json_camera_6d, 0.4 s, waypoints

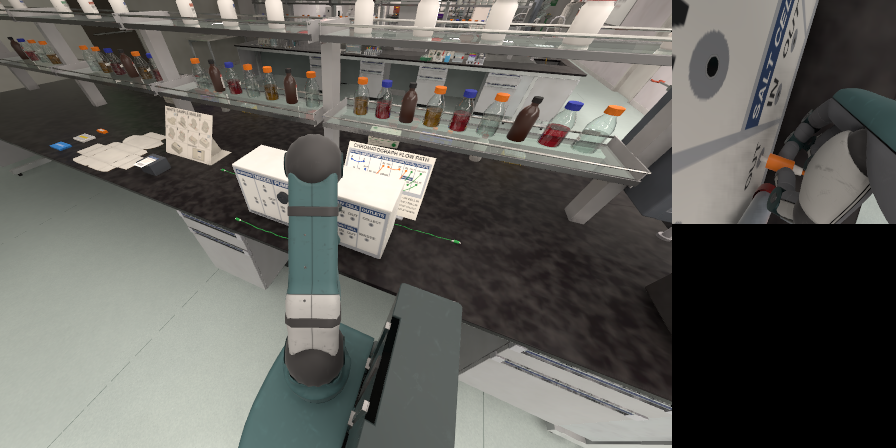R -43 39 954, -38 -17 91, 52 77 37, 0, tips 14 38 105, 19 59 108, 6 46 63. Base. Head -66 46. Camera 1595, 0 -70 -72
{"arm": {"position": [-0.043, 0.039, 0.954], "rotation": [0.765, -0.611, 0.205, 0.518, 0.772, 0.368], "gripper": 0.000, "thumb": [0.014, 0.038, 0.105], "index": [0.019, 0.059, 0.108], "middle": [0.006, 0.046, 0.063]}, "base": [0.000, 0.000, 0.000], "head": [-1.149, 0.798]}

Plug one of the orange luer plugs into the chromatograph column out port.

{"arm": {"position": [-0.041, 0.033, 0.956], "rotation": [0.765, -0.609, 0.211, 0.518, 0.775, 0.361], "gripper": 0.000, "thumb": [0.019, 0.054, 0.095], "index": [0.021, 0.043, 0.098], "middle": [0.006, 0.046, 0.063]}, "base": [0.000, 0.000, 0.000], "head": [-1.147, 0.798]}
